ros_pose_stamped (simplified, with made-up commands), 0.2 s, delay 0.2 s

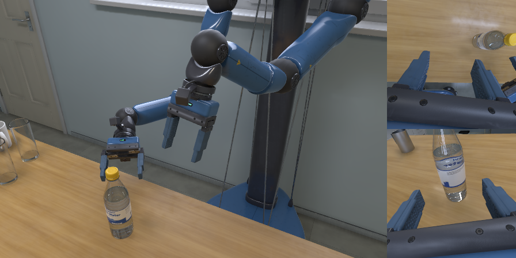R 715 -241 115, 81 51 -28, 53 -85 0, 94. L 747 -20 297, 34 -12 -93, -9 -99 9, 68. Camera 1235 262 702, -75 -39 -53, -46 89 0
right_pose: {position: {x: 0.7151, y: -0.2407, z: 0.1153}, orientation: {x: -0.767, y: -0.222, z: -0.578, w: 0.168}}
right_gripper: {position: 0.0940}
left_pose: {position: {x: 0.7466, y: -0.0201, z: 0.2974}, orientation: {x: 0.982, y: -0.039, z: 0.175, w: 0.052}}
left_gripper: {position: 0.0679}

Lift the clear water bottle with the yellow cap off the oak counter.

right_pose: {position: {x: 0.7149, y: -0.2405, z: 0.0977}, orientation: {x: -0.767, y: -0.222, z: -0.578, w: 0.168}}
left_pose: {position: {x: 0.7462, y: -0.0206, z: 0.2973}, orientation: {x: 0.983, y: -0.039, z: 0.174, w: 0.052}}
